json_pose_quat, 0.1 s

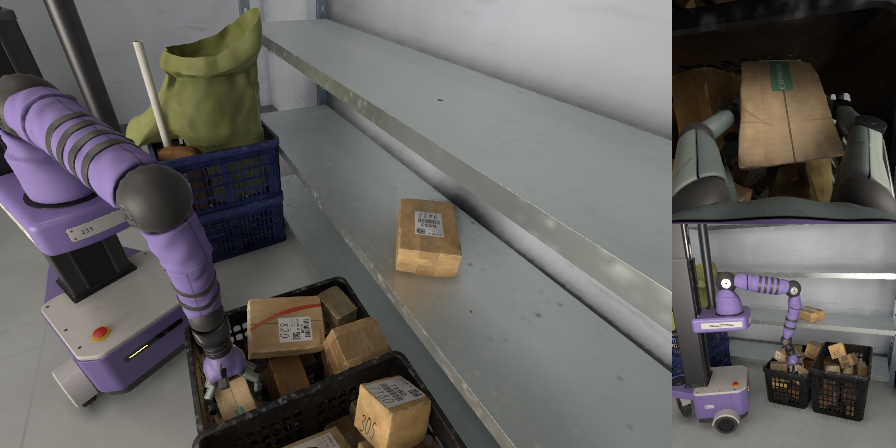R 466 30 218, 31 -9 -95, -50 -86 -8, 75, tips 18 -47 147, 18 44 147, -18 43 147, -18 -48 147. Camera 893 -161 1072, -48 63 -61, 79 62 2
{"arm": {"position": [0.466, 0.030, 0.218], "rotation": [0.002, 0.951, -0.263, 0.165], "gripper": 0.075, "thumb": [0.018, -0.047, 0.147], "index": [0.018, 0.044, 0.147], "middle": [-0.018, 0.043, 0.147], "ring": [-0.018, -0.048, 0.147]}}

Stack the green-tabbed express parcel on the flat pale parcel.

{"arm": {"position": [0.462, 0.032, 0.255], "gripper": 0.061, "thumb": [0.018, -0.040, 0.147], "index": [0.018, 0.032, 0.146], "middle": [-0.018, 0.031, 0.146], "ring": [-0.018, -0.035, 0.147]}}
